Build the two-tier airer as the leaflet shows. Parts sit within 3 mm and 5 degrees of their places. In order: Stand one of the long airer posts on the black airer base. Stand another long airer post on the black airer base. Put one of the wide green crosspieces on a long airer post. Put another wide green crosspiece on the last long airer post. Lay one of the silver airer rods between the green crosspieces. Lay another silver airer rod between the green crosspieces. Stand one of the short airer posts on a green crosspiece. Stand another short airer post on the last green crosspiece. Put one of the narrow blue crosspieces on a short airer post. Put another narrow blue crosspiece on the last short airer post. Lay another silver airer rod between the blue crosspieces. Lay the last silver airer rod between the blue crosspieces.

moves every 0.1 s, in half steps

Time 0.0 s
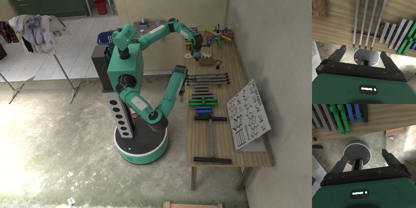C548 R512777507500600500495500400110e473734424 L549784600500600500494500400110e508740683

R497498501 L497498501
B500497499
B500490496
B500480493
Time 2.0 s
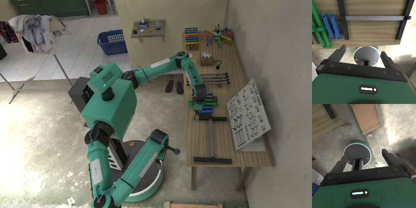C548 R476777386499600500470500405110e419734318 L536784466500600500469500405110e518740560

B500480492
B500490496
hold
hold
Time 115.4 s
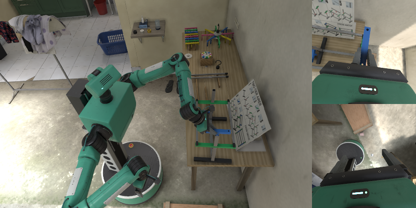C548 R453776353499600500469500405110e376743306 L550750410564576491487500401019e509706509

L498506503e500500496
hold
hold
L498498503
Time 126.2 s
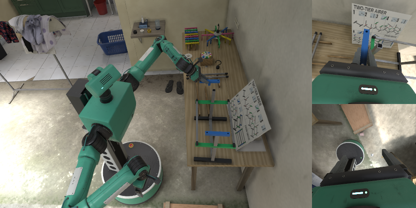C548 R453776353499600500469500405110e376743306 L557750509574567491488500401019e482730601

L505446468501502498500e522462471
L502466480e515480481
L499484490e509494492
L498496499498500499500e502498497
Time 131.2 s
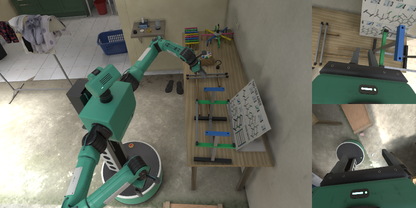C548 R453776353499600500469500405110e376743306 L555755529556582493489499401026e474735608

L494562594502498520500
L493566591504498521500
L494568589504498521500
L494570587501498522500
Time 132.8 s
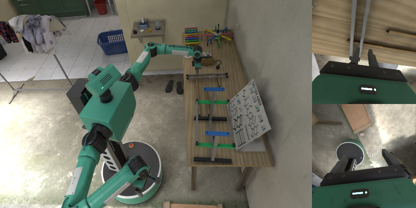C548 R453776353499600500469500405110e376743306 L553813602501600499494500400026e460752617

L496508514
hold
hold
hold
hold
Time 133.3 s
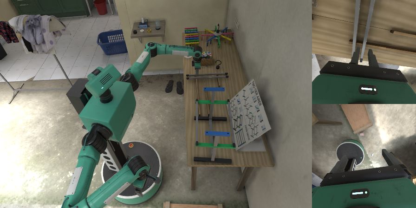C548 R453776353499600500469500405110e376743306 L553814604501600500494500400026e460752617

hold
L498496499
hold
L497496498
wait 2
L498508499
L498522499
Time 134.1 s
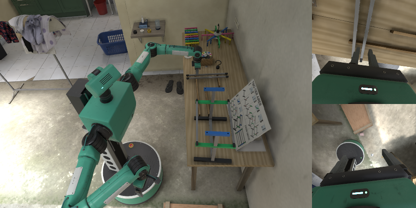C548 R453776353499600500469500405110e376743306 L553815604501600500494500400026e460752617

L498536499
L498546499
L498544499
L498534499
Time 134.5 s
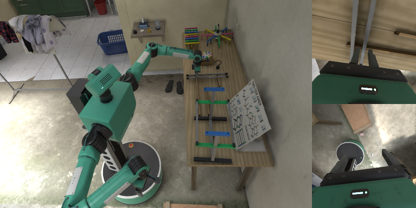C548 R453776353499600500469500405110e376743306 L553824604501600500494500400026e461752616

L498524499
L498516499
L498508499
L497504501
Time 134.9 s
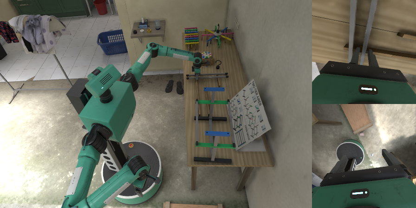C548 R453776353499600500469500405110e376743306 L553828604501600500494500400026e462752616

hold
hold
L498498499500500500474
hold
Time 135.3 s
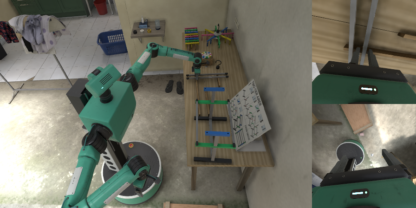C548 R453776353499600500469500405110e376743306 L553829604501600500494500400026e462752616

hold
hold
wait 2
L498484499
L497470498
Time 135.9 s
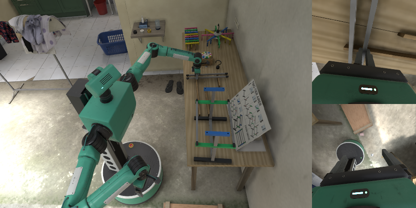C548 R453776353499600500469500405110e376743306 L553828604501600500494500400011e462752616

L497456494500502500500
L499444486500506500500
L503432467500514500500
L505422447500522500500
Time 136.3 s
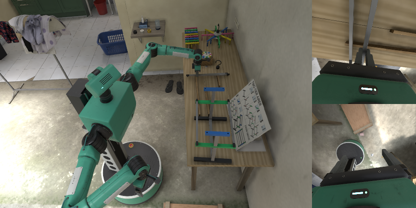C548 R453776353499600500469500405110e376743306 L553819602500600500490500400011e461752616

L507416437500526500500
L505416431500530500500
L506416430500530500500
L506416430500530500500
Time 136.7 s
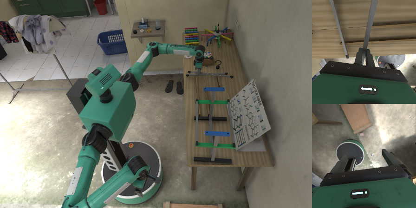C548 R453776353499600500469500405110e376743306 L555799586500600500468501405011e465749614

L506416430500530500500e534472481
L506418430500530500500e535468479
L506416430498530499500e540466475
L505418431500530500500
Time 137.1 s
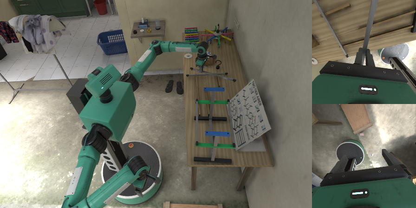C548 R453776353499600500469500405110e376743306 L556781571501600500447501415011e472743610

L505416431500530500500
L505418431500530500500
L505418431498530499500
L506418430498530499500
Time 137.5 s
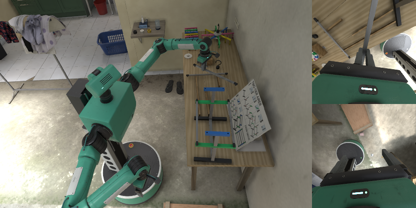C548 R453776353499600500469500405110e376743306 L558764556501600500429501430011e481736603

L506420425500530500500e543450453
L507426421500532500500e543450449
L508436414500532500500e544454444
L510446411500532500500e544460440
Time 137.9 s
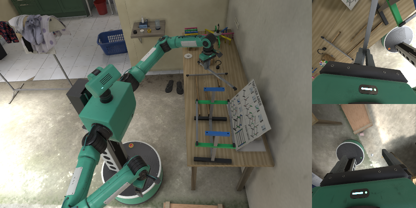C548 R453776353499600500469500405110e376743306 L559748538500600500414500448011e490725593

L511456405498534499500e544464436
L512468400498534499500e545468431
L512480396500532500500e544474428
L512490396500532500500e543480426
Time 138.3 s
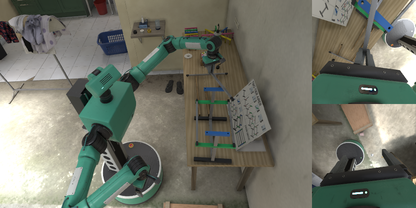C548 R453776353499600500469500405110e376743306 L562741520500600500405500469011e499718578

L512500396498532499500e538482427
L512506396498530499500
L512506396499528497500
L512506396498528499500
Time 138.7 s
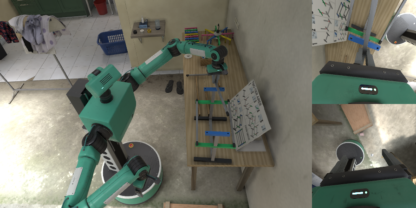C548 R453776353499600500469500405110e376743306 L565742493500600500400500494011e507715562

L511506405500528500500
L510506418500524500500
L505502443498514499500e512494447
L503500467498506499500
